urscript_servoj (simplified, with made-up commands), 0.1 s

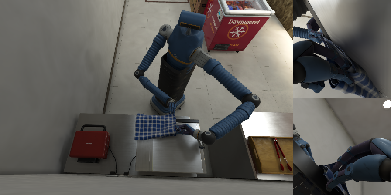R joints 57 -4 -91 92 -87 -68 115, 563 439 1159, 76 61 22, -17 -14 98, 22, tips 15 23 145, 23 60 143, 6 60 142, -10 61 137. L joints 125 83 -120 92 -32 70 9, 688 570 1243, 79 -51 -34, 61 67 42, 0, tips 15 -38 144, 23 -51 142, 1 -43 141, -10 -35 58. Torso joints 461. Camera 1007 640 2267, -30 -37 -88, -77 64 0
right: servoj([0.9988, -0.0692, -1.5903, 1.6128, -1.5171, -1.1817, 2.0049])
right: rq_move(208)
right: set_thumb([0.015, 0.023, 0.145])
right: set_index([0.023, 0.060, 0.143])
right: set_middle([0.006, 0.060, 0.142])
right: set_ring([-0.010, 0.061, 0.137])
left: servoj([2.1816, 1.4515, -2.0978, 1.6133, -0.5637, 1.2230, 0.1641])
left: rq_move(255)
left: set_thumb([0.015, -0.038, 0.144])
left: set_index([0.023, -0.051, 0.142])
left: set_middle([0.001, -0.043, 0.141])
left: set_ring([-0.010, -0.035, 0.058])
set_torso([0.461])

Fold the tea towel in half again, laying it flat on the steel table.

right: servoj([0.9968, -0.0598, -1.5785, 1.6406, -1.5181, -1.1725, 1.9862])
right: rq_move(207)
right: set_ring([-0.010, 0.060, 0.137])
left: set_thumb([0.017, -0.068, 0.137])
left: set_index([0.020, -0.036, 0.135])
left: set_middle([0.005, -0.031, 0.133])
